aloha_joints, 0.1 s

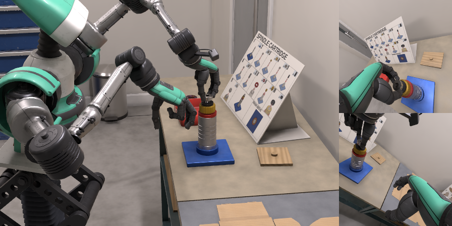R joints 94 62 -61 132 -105 90 -124, 429 -148 220, 0 0 -100, 98 19 0, 67, tips 15 6 125, 24 87 126, 6 87 126, -10 40 66, -21 39 60. L joints 141 17 -121 96 99 -93 122, 511 88 209, 0 -1 -100, -55 -84 0, 24, tips 15 -26 124, 23 -65 125, 6 -65 125, -10 -43 56, -22 -42 50. Torso joints 233. Camera 600 -1528 875, -12 91 -41, 99 12 -2
[2.467, 0.294, -2.115, 1.680, 1.728, -1.619, 2.133, 0.25, 0.015, -0.026, 0.124, 0.023, -0.065, 0.125, 0.006, -0.065, 0.125, -0.010, -0.043, 0.056, -0.022, -0.042, 0.050, 1.643, 1.080, -1.064, 2.303, -1.837, 1.571, -2.169, 0.69, 0.015, 0.006, 0.125, 0.024, 0.087, 0.126, 0.006, 0.087, 0.126, -0.010, 0.040, 0.066, -0.021, 0.039, 0.060, 0.233]

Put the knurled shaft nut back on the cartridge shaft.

[2.477, 0.482, -2.081, 1.875, 1.534, -1.403, 1.778, 0.09, 0.016, -0.047, 0.118, 0.022, -0.055, 0.122, 0.006, -0.056, 0.121, -0.011, -0.043, 0.056, -0.022, -0.042, 0.050, 1.643, 1.077, -1.066, 2.300, -1.839, 1.572, -2.170, 0.70, 0.015, 0.006, 0.125, 0.024, 0.088, 0.126, 0.006, 0.087, 0.126, -0.010, 0.040, 0.065, -0.021, 0.039, 0.060, 0.233]
